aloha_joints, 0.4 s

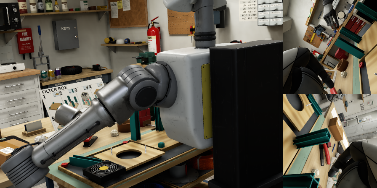R joints 37 52 -16 104 79 -68 -61, 712 -293 217, 57 1 -82, 5 100 5, 25, tips 14 22 134, 16 80 135, 7 47 80, -11 43 71. L joints 21 57 -37 129 36 -32 -1, 596 165 162, 56 -22 -80, -33 82 -46, 7, tips 16 -34 135, 17 -67 136, 7 -47 80, -11 -43 71. Torso joints 693. Base. Camera -769 779 617, 82 -53 -21, -56 -83 -7
[0.370, 0.997, -0.654, 2.248, 0.628, -0.556, -0.011, 0.07, 0.016, -0.034, 0.135, 0.017, -0.067, 0.136, 0.007, -0.047, 0.080, -0.011, -0.043, 0.071, 0.645, 0.910, -0.285, 1.823, 1.382, -1.185, -1.073, 0.24, 0.014, 0.022, 0.134, 0.016, 0.080, 0.135, 0.007, 0.047, 0.080, -0.011, 0.043, 0.071, 0.693, 0.000, 0.000, 0.000]

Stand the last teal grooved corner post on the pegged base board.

[0.153, 1.010, -0.619, 2.251, 0.545, -0.429, -0.045, 0.06, 0.016, -0.034, 0.135, 0.017, -0.067, 0.135, 0.007, -0.047, 0.080, -0.011, -0.044, 0.071, 0.647, 0.908, -0.287, 1.820, 1.381, -1.185, -1.073, 0.24, 0.014, 0.022, 0.135, 0.016, 0.079, 0.135, 0.007, 0.047, 0.080, -0.011, 0.044, 0.070, 0.693, 0.000, 0.000, 0.000]
